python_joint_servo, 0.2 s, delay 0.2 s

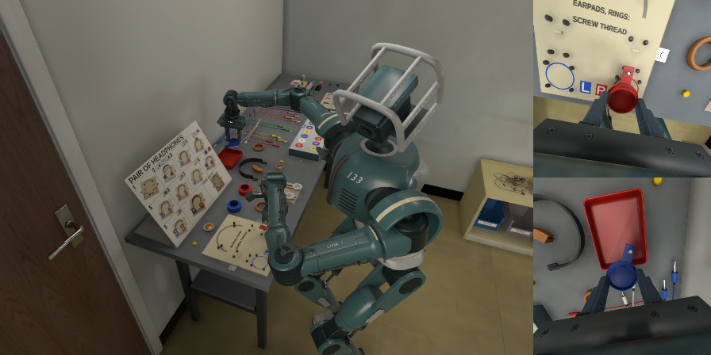R joints 83 87 -88 67 -88 85 -79, 364 -658 85, 1 0 -100, 86 -52 1, 46. L joints 77 0 -88 103 77 -94 66, 310 -89 62, 0 -2 -100, -58 -81 1, 46. Torso joints 345. Base. Camera 518 716 950, -17 -76 -62, -97 22 0
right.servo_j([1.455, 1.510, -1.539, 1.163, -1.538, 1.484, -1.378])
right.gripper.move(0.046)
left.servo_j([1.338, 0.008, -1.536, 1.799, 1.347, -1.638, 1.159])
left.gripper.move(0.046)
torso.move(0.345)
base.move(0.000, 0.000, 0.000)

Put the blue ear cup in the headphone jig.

right.gripper.move(0.040)
left.servo_j([1.330, -0.013, -1.552, 1.778, 1.335, -1.633, 1.155])
left.gripper.move(0.039)
